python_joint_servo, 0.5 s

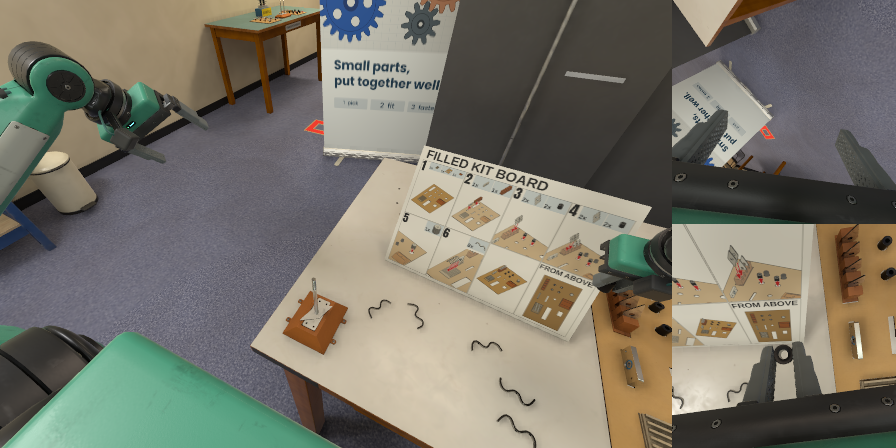R joints 76 56 -70 119 -112 90 59, 576 -264 976, 38 -1 -93, 0 -100 1, 18. L joints -15 72 47 118 80 -85 62, 490 550 1095, 65 -6 -76, -53 67 -51, 110. Torso joints 591. Base. Camera 128 35 1385, 65 30 -70, 42 -91 0
right.servo_j([1.325, 0.984, -1.218, 2.082, -1.962, 1.575, 1.030])
right.gripper.move(0.018)
left.servo_j([-0.260, 1.264, 0.812, 2.056, 1.394, -1.479, 1.081])
left.gripper.move(0.110)
torso.move(0.591)
base.move(0.000, 0.000, 0.000)

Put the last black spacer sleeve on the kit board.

right.servo_j([1.265, 1.149, -1.229, 1.894, -2.103, 1.430, 1.089])
right.gripper.move(0.000)
left.servo_j([-0.259, 1.267, 0.811, 2.056, 1.395, -1.479, 1.083])
